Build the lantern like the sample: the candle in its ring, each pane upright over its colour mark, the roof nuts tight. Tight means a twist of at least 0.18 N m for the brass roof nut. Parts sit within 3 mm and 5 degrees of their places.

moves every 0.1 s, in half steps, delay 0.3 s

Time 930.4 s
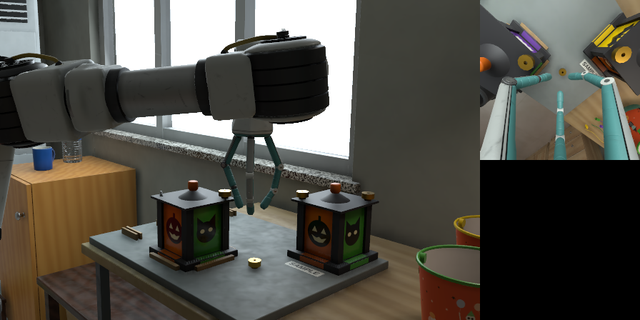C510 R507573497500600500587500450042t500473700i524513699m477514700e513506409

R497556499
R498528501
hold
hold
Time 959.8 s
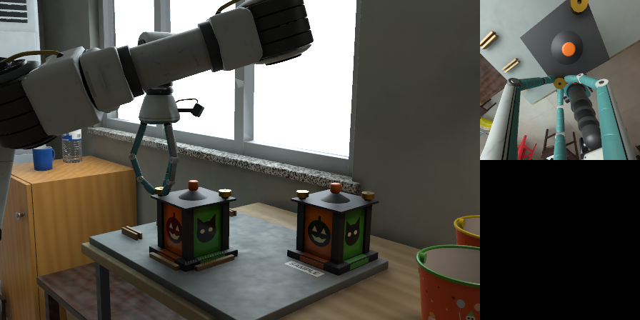C510 R458567513500600500452500412021t500483699i514509699m486509699e511486444

R497498499500662500500t500512496i486491494m513489494
R498498501499662498500t500508497i490494496m508491496e489466491
R498496501499654498500t500509497i489492495m510490495
R498496501500612500500i490493496m509490496
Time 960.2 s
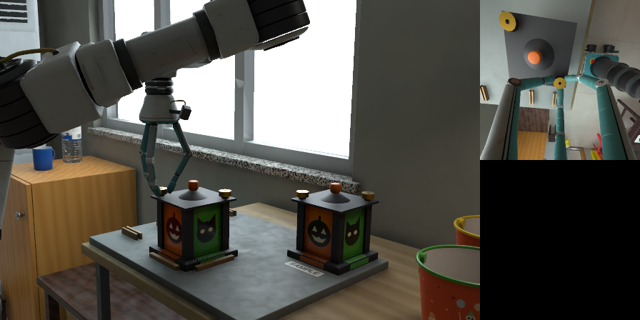C510 R458567514500600500402500480021t500483699i515508699m486509699e510481443

R497496499500566500500t500508498m508491496
hold
hold
Ri490494497
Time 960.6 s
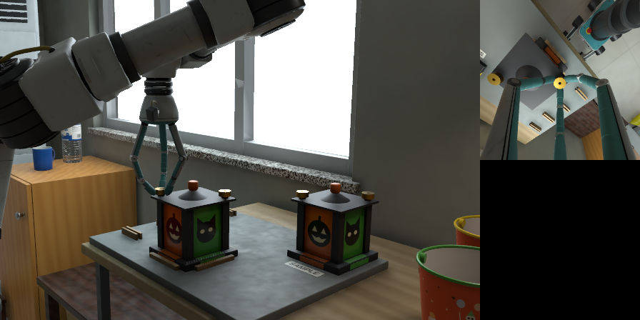C510 R458567514500600500418500557021t500483699i515508699m486508699e507476443

hold
R498496501500498500500t500507498i493495497m506494497
R498496501500490500500t500502499i498498499m502498499
R498496501500474500500t500499500i501500500m499500500
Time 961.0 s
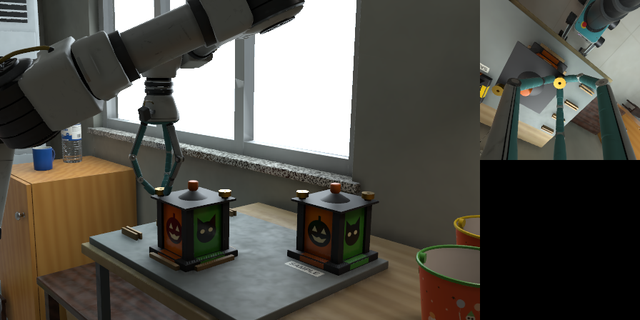C510 R458567514500600500426500567021t500482699i515508699m486508699e507475442

R498496501500434500500t500499500i501500500m499500500
R497498499500394500500t500498500i501500500m498501500e511526496
R497498499500364500500t500497500i502500500m498501500
R497498499499348498500i502500499
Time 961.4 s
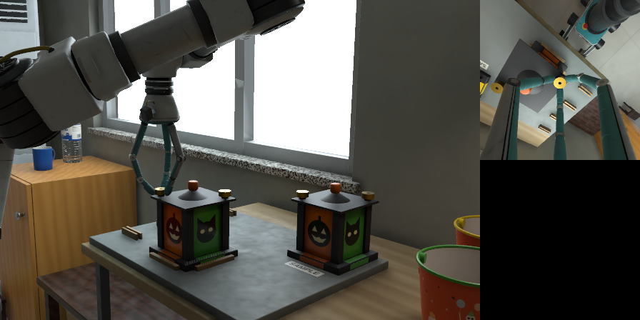C510 R458567514500600500423500563023t500481699i516509699m485509699e507476442

R496498501500342500500t500499500m499501500e515536500
R496498501500340500500i501501500m498501500
R496498501500340500500t500499500m498502500e511532501
R496498499500340500500i501501501
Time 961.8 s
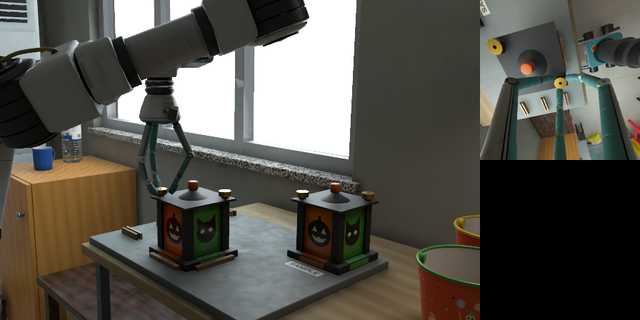C510 R458567513500600500400500494029t500478699i518510699m483510699e509480442

R496498499502342499500e510530497
R497498499502342499500
R498498501502340499500
R497500499500340500500e510532497
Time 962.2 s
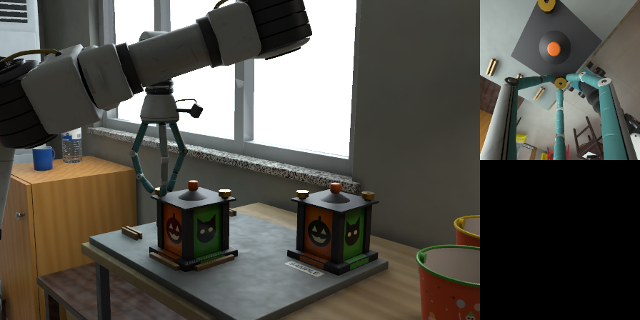C510 R458567514500600500440499420032t500477699i520511699m481511699e511485443

R496500501500340500500
R496498501500340500500e508524498
R497498499500340500500
R497496499500340500500
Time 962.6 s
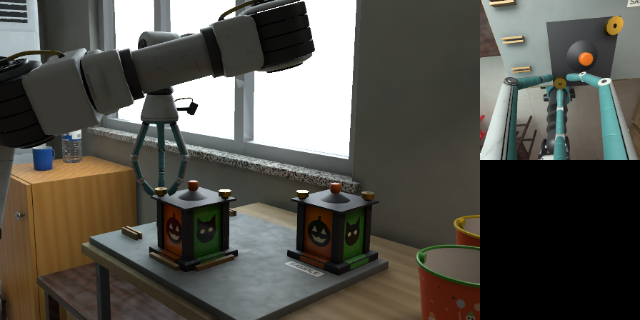C510 R458567514500600500522500402033t500477699i520511700m481512699e512489444

R497498499500340500500e506524498
R496498501500340500500
R496498501502340499500
R496498501502340499500e504522499
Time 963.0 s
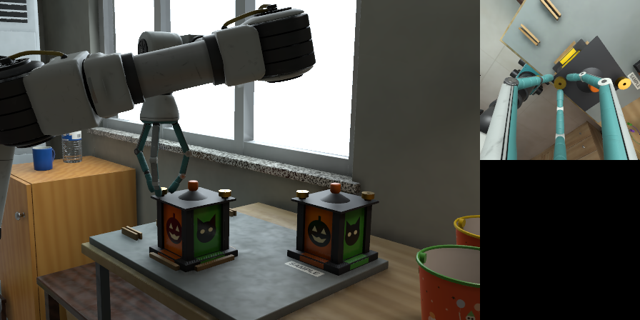C510 R458567513500600500583500444033t500477699i520511700m481512699e513493444

R498498501500340500500
R497498499500340500500
R496498499500340500500
R497498499500340500500e502520499
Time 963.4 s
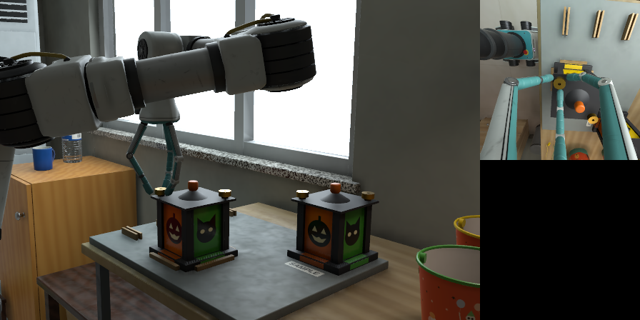C510 R458567514500600500593500538033t500477699i520511700m481512699e514497445

R496498499500340500500
R498498501499348498500
R496500501499388498500
hold
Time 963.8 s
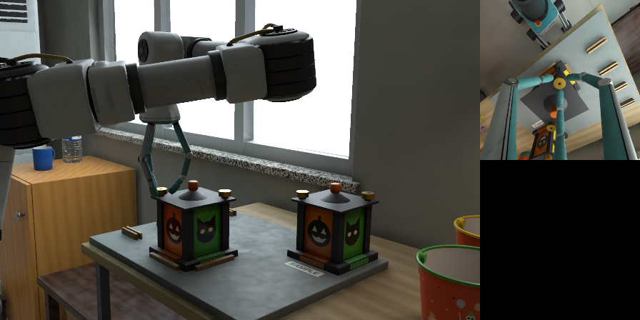C510 R458567513499600500531500595033t500477699i520511700m481512699e515501446

R496498501500472500500
hold
hold
hold
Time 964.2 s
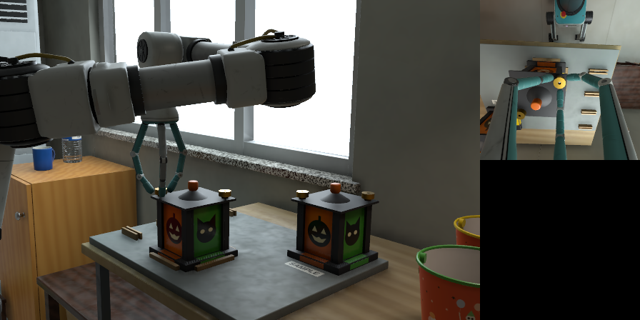C510 R458567514500600500474500597033t500477699i520511700m481512699e515503447

hold
R497498499500506500500t500502501i497499500m501499501
R497498499500520500500t500504501i495498500m503498501
R497498499500558500500t500504500e501494489
R496498501500596500500t500502499i499499499m502499499
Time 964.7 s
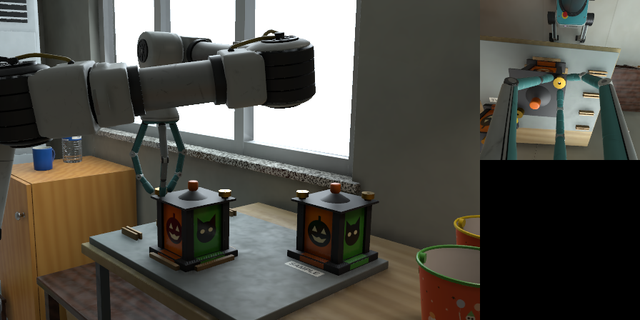C510 R458567514500600500472500596033t500477699i520511700m481512699e515503447

R496498501500628500500t500507498i492495497m508495497e499484490
R496498501500642500500t500512497i486492495m514492495
R496498501500648500500t500514496i484492495m515491495e498478488
R496498501500650500500
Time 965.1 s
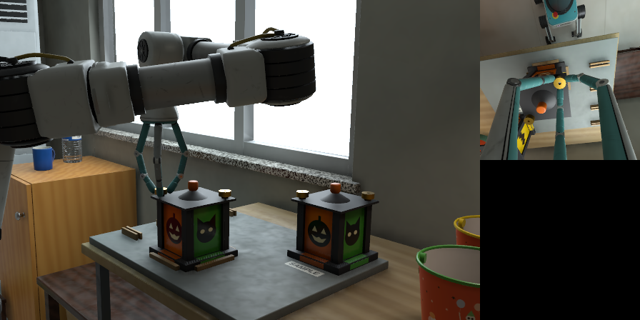C510 R458567513500600500504500600025t500481699i516509699m484510699e515502446

R496496501499652498500i485492495
R496498501500652500500t500513496i484491494m515491494
R498498501500652500500t500515495i482489493m518490493e496478489
R498498501500652500500
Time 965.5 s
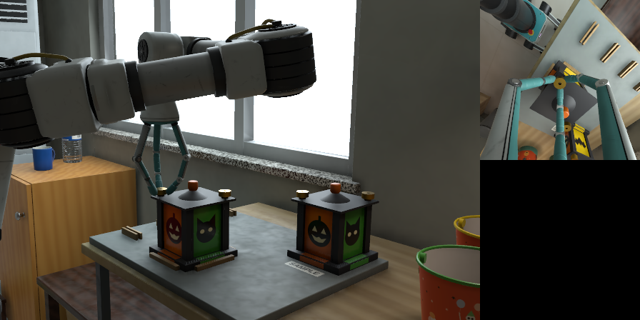C510 R458567513500600500574500567021t500483699i514508699m485509699e514499446

R498496501500652500500t500516494i481488492m520489492
R498498501499652498500
R498498501499652498500e497480490
R496498501499652498500
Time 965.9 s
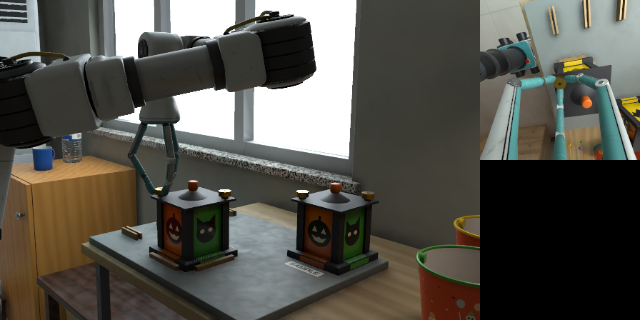C510 R458567513500600500600500491021t500483699i514508699m486509699e514496445

R498496501500652500500e494474487
R498496501500652500500
R498496501500652500500t500512496i483490493m516490494
R498496501500652500500t500510497i486492495m513492495e493476490
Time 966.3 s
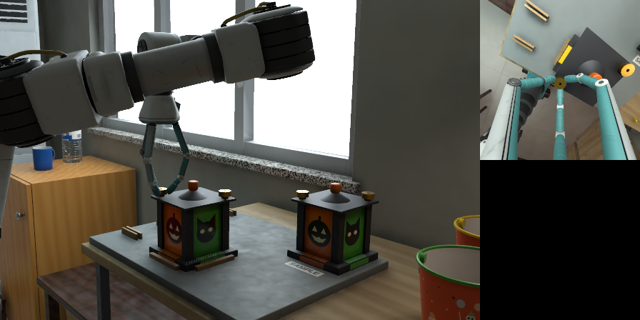C510 R458567513500600500569500427020t500484698i514508699m486509699e513492445

R498496501499652498500t500511497i485491495m514491495
R497498499499652498500t500510497i486491495m513492495
R497498499499650498500
R497498499502644499500e492476488
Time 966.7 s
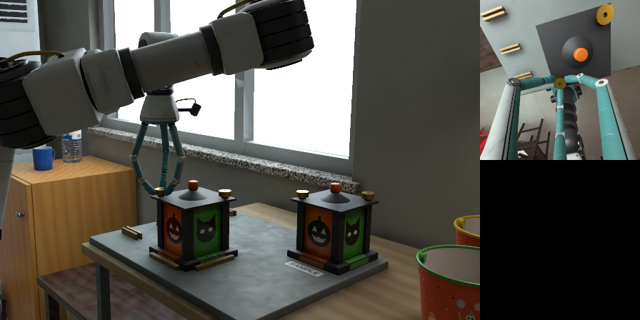C510 R458567514500600500494500400021t500484698i514508699m486509699e512488444

R498498501502606499500
R498498501500562500500
hold
hold
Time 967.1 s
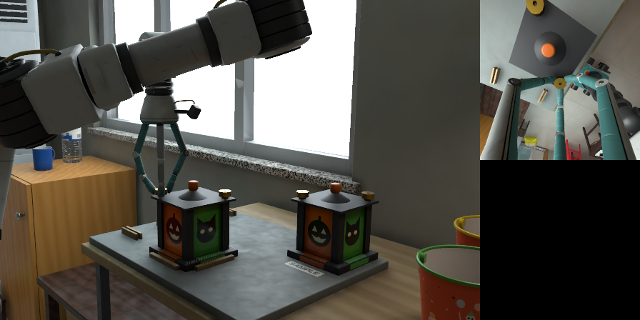C510 R458568513500600500418500443021t500483699i515508699m486509699e511484443

Rt500511497i483492494m513490495
Rt500513496i481491493m515489494
R496496499500508500500t500515495i478489491m518487492
R496496499500544500500
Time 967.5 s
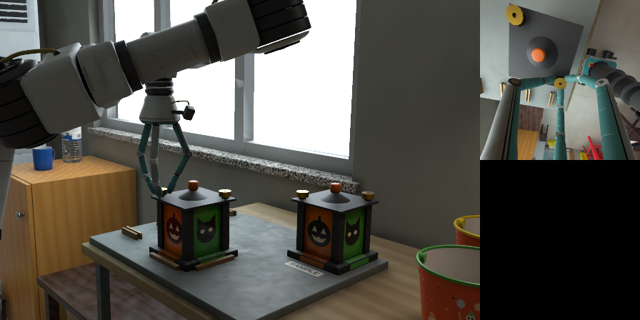C510 R458568514500600500409500459021t500483699i515508699m486510699e510483443

R496496499500588500500
R496498499499622498500e492476494
R496498499499632498500t500510497i484493494m511491496
R496496501499600498500
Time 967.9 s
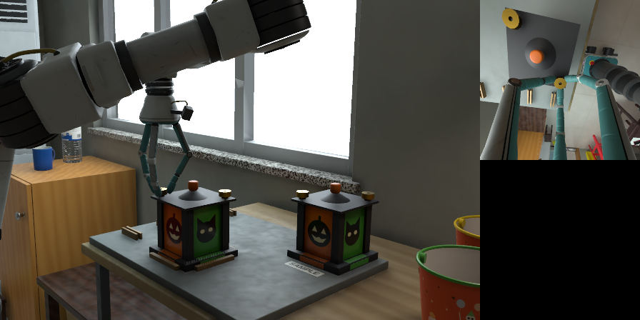C510 R458568514500600500405499470020t500484699i515508699m486509699e510482443

R497498499500560500500t500512496i481493493m512489495
Rt500514496i479494493m514485494
Rt500515495i477494491m515483492
Ri476495491m515482492
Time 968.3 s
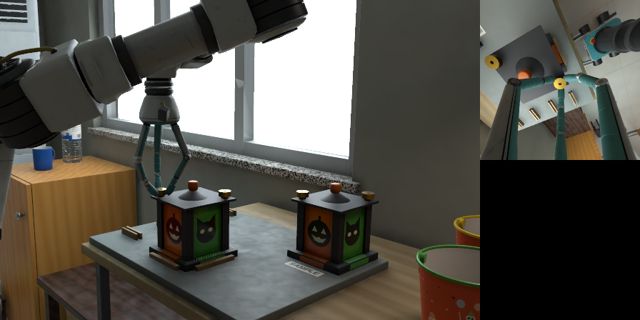C510 R458568513500600499405500531021t500483699i515506699m487511699e509478443

Ri476496491m514481492
R496496501500508500500
R496496501500550500500i476497491m514480492
R496496501500590500500e491478492
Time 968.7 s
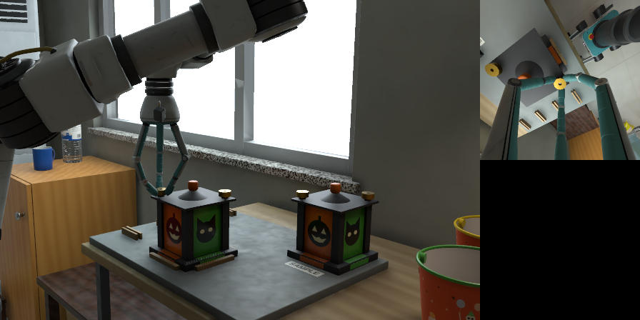C510 R458568513500600500407500537020t500484698i515505698m488512699e509478443

R496496501499586498500i475498492m514479492
R496496501499556498500
Ri475500492m513478492
hold
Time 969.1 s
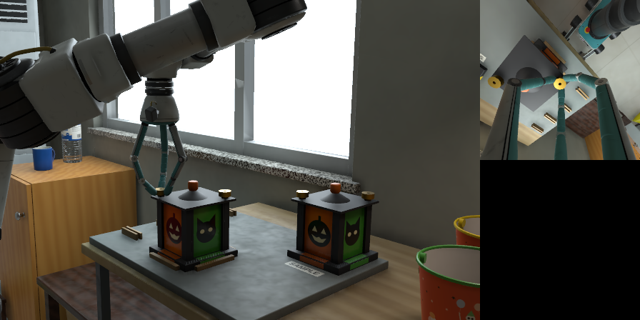C510 R458568513499600500421500561020t500484698i515505698m488511699e508477442

Ri474502492m512477492
hold
Rt500511497i483496495m512487495
Rt500504499i493501498m503494498
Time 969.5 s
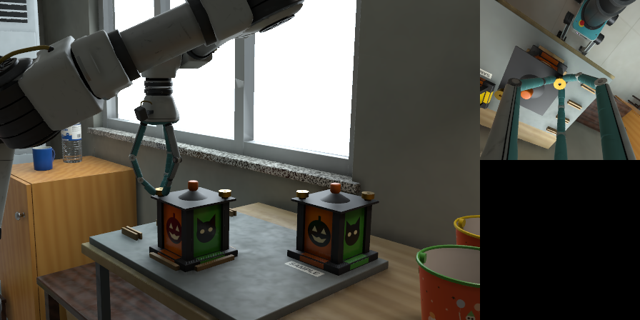C510 R458568513500600500431500573019t500484698i515504698m488511699e507474443

Rt500499500i500501500m499500500
Rt500499500i500501500m498500500
R498498501t500498500i501502500m498500500
Rt500498500i501502500m498501500
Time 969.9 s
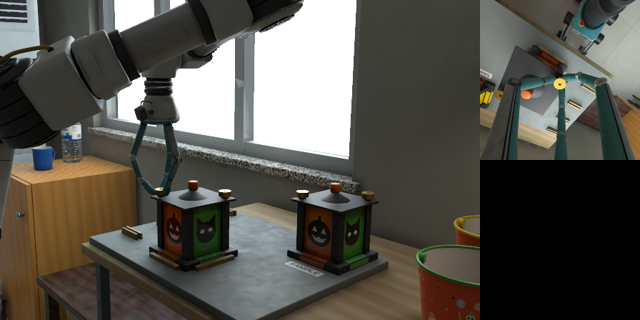C510 R458567513500600500432500573021t500483699i516504699m488512699e507474443

Rt500494500i504505500m494502500
Rt500489500i510510500m489504500
Rt500490500m490503500
Ri506506500m493502500
Rm497500500
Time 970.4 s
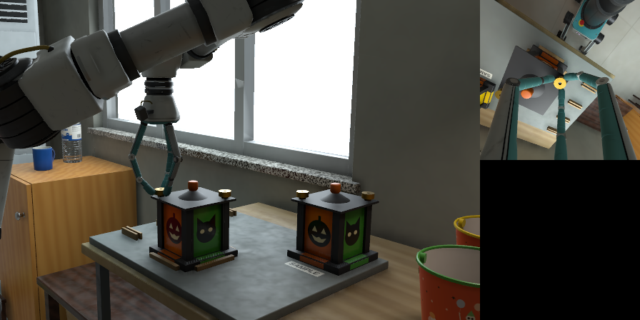C510 R458567514500600500432500573028t500479699i519506699m484513699e507474443

hold
R496496501
R496488501
R496474501
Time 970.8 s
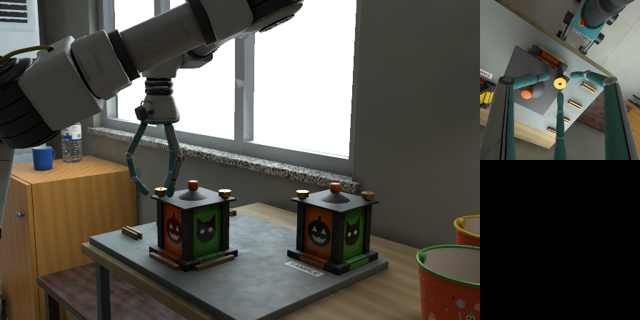C510 R458567513500600500432500573050t500469699i528516699m473516699e507474443

R497448499
R497422499
R497396499
R496378501
R496376501
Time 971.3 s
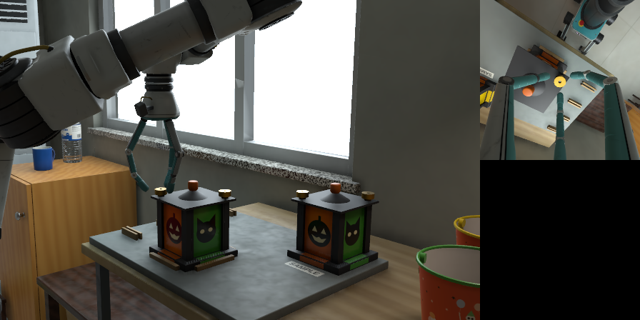C510 R458564514500600500432500573050t500469699i528516699m473516699e506473442

R496386499500500500500
R496412499e483472480
R496438499
R496464501
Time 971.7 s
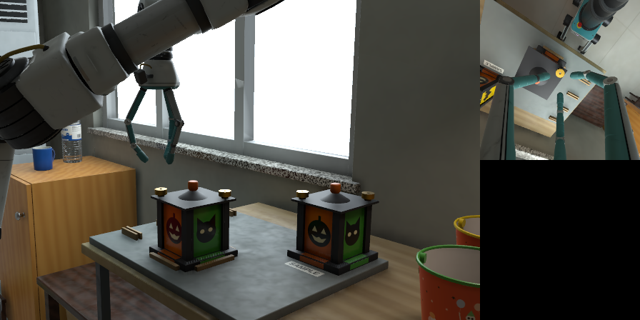C510 R459547514500600500432500573050t500469699i528516699m473516699e504468438

hold
hold
R497496499
hold
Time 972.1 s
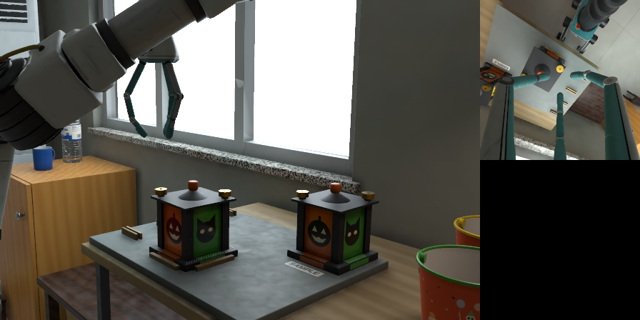C510 R458536514500600500432500573050t500469699i528516699m473516699e501464436

hold
hold
hold
hold
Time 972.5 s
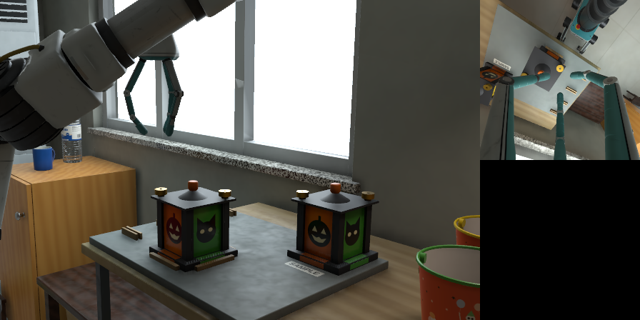C510 R458535514500600500432500573050t500469699i528516699m473516699e501463436

hold
hold
hold
hold
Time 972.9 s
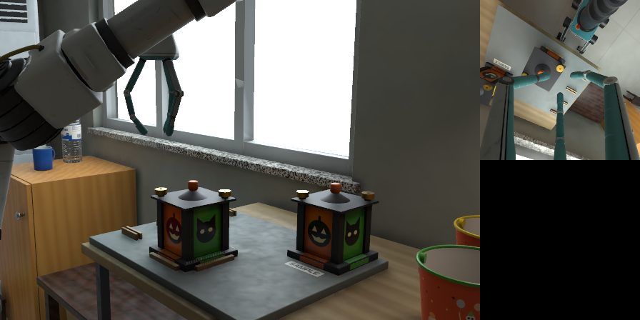C510 R458535513500600500432500573050t500469699i528516699m473516699e501463436

done
